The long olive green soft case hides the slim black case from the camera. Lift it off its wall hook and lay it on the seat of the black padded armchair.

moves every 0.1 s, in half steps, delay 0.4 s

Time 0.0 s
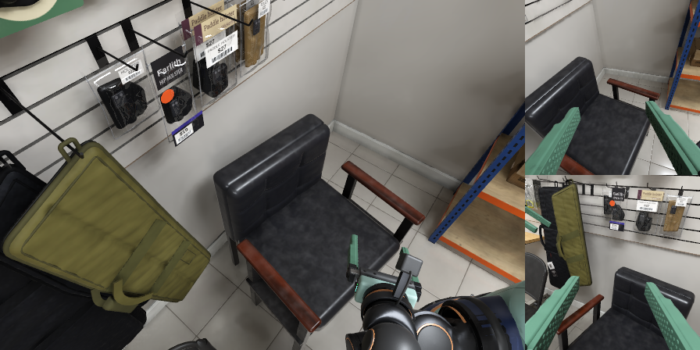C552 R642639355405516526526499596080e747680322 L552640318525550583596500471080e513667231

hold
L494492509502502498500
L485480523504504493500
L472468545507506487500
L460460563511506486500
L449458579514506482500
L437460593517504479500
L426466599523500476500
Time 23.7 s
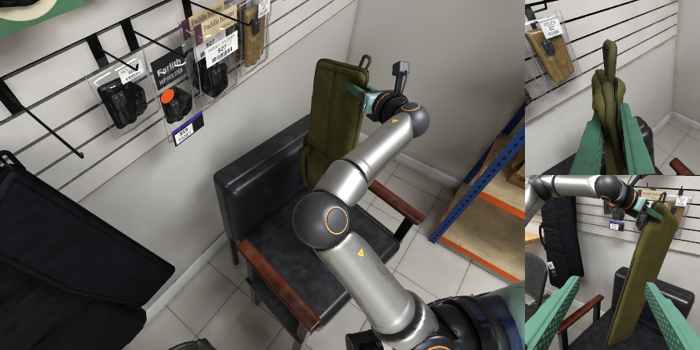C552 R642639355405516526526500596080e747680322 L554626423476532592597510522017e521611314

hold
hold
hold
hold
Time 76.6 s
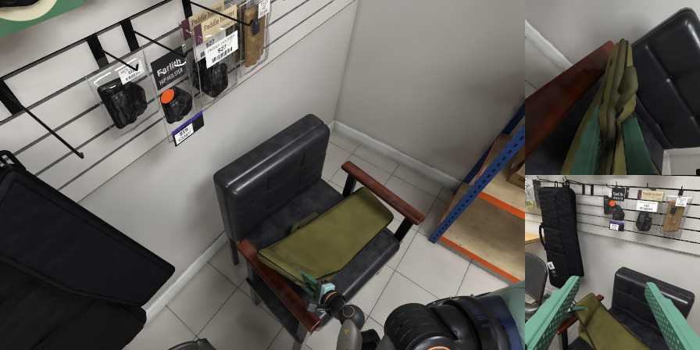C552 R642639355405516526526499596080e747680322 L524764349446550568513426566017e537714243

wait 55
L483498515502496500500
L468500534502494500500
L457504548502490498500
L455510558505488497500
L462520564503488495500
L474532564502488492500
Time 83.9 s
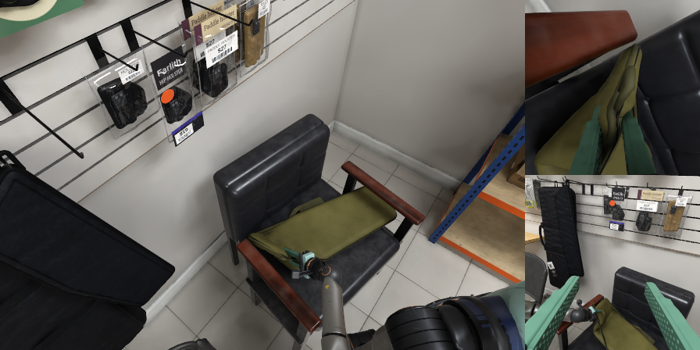C552 R642639355405516526526499596080e747680322 L515785377444560557491427567018e543728275

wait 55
L502502500499498496518
hold
L500500500
hold
L500498498500500502540
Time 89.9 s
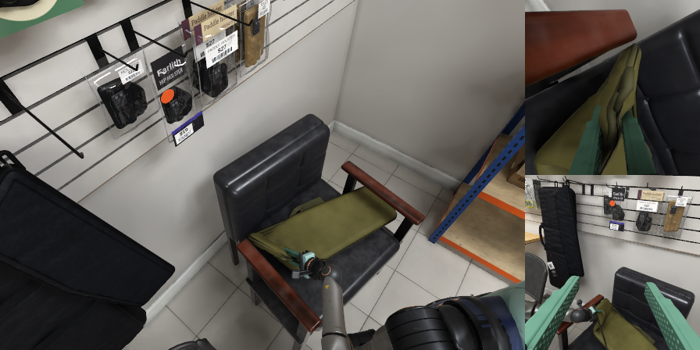C552 R642639355405516526526499596080e747680322 L515785377444560557491427567020e543728275

L500496498498502508540
L500494498495506513536
L501494496492510517500
L502488492489514522500
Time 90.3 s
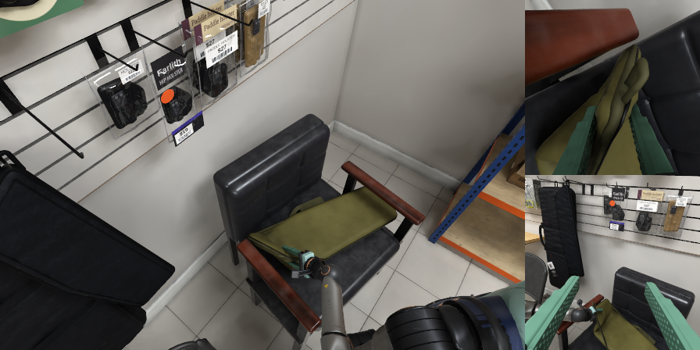C552 R642639355405516526526499596080e747680322 L515785377445561557490427568040e543728276

L506482483486518526500
L514470474486520526500
L533456462490516518500
L545442452494514511500
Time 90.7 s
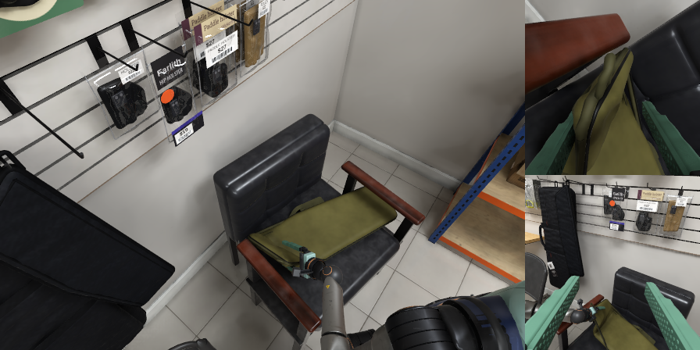C552 R642639355405516526526499596080e747680322 L515784377442557558501429571076e543728275

L547436451495512503500
L546432455496508497500
L540428464497506495500
L534424472
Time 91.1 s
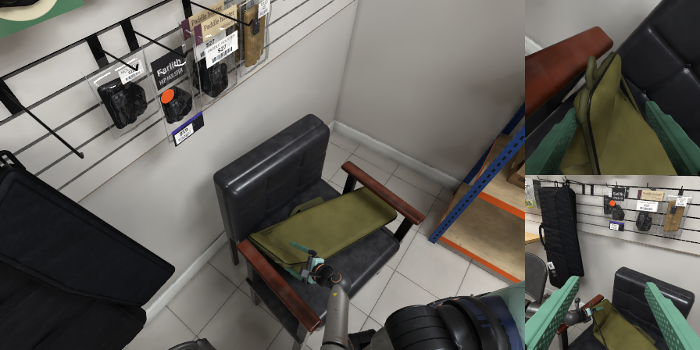C552 R642639355405516526526499596080e747680322 L520776371441553561522438575080e539725269

L526426483500502498500
L520434490
L512450492500498500500
L507466495
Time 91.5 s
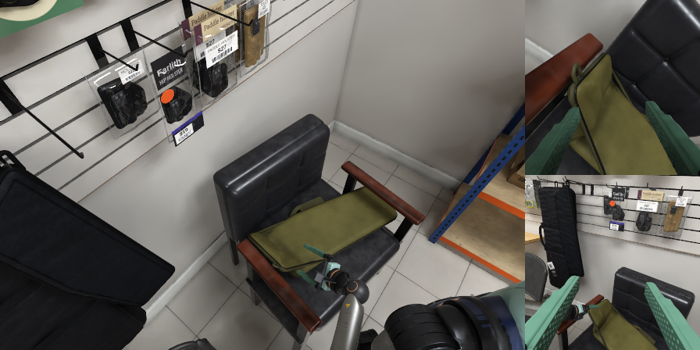C552 R642639355405516526526499596080e747680322 L529760362446555564526439575080e536721258

L502484498
hold
hold
hold
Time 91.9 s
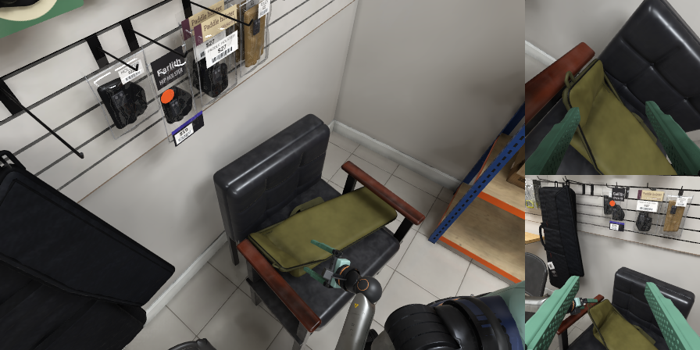C552 R642639355405516526526499596080e747680322 L533747360446555564526439575080e536720257

hold
L500502502
L500504502
hold
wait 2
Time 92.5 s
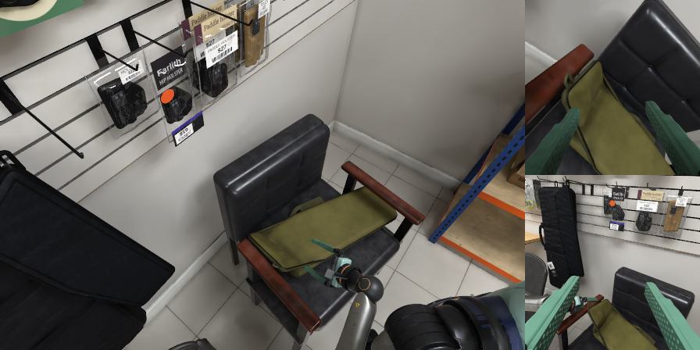C552 R642639355405516526526499596080e747680322 L533746360446555564526439575080e536721257

hold
hold
hold
hold
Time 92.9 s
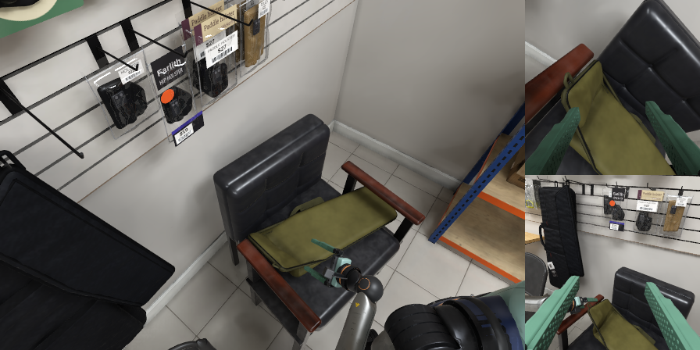C552 R642639355405516526526499596080e747680322 L533746360446555564526439575080e536721258

hold
hold
hold
hold
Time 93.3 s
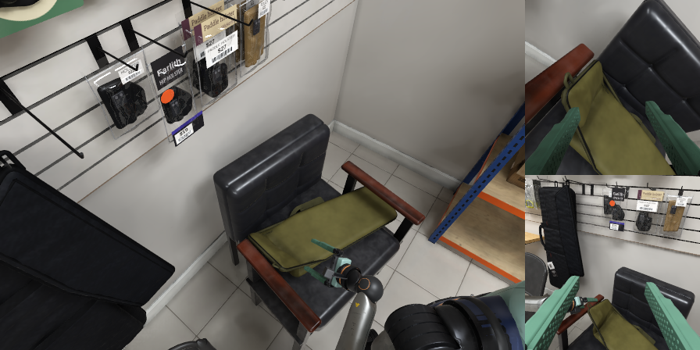C552 R642639355405516526526499596080e747680322 L533746360446555564526439575080e536721258

hold
hold
hold
hold
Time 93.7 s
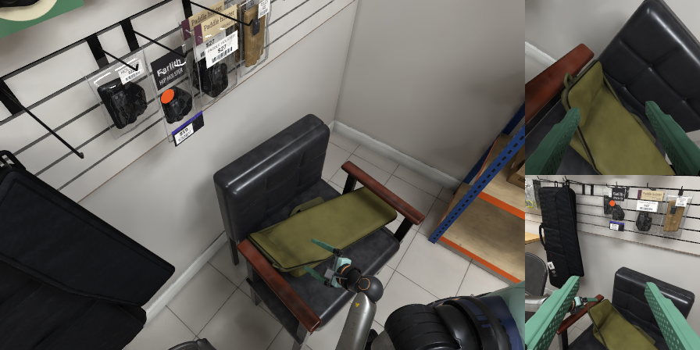C552 R642639355405516526526499596080e747680322 L533746360446555564526439575080e536721258

done
